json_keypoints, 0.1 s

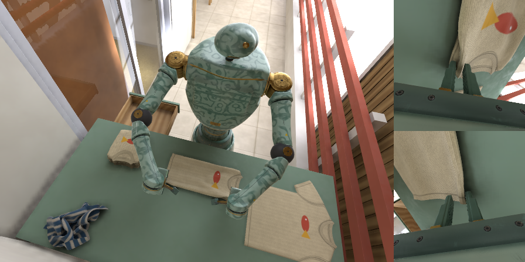R 527 -171 830, -43 0 -90, 90 0 -43, 24. L 525 164 829, -44 0 -90, -90 0 44, 15. Base. Camera 878 32 1811, -57 -10 -82, -25 97 5
{"right": {"points": [578.2, -171.2, 938.2, 506.9, -171.2, 839.1, 546.9, -171.4, 820.2]}, "left": {"points": [578.0, 163.3, 936.4, 509.7, 163.9, 836.2, 540.9, 163.8, 821.0]}, "base": [0.0, 0.0, 0.000]}

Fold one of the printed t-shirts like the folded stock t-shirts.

{"right": {"points": [580.8, -171.8, 949.5, 509.4, -171.8, 850.5, 549.4, -172.0, 831.6]}, "left": {"points": [581.1, 163.5, 947.6, 508.3, 164.2, 849.7, 547.9, 164.1, 830.2]}, "base": [-0.1, 0.0, 0.000]}
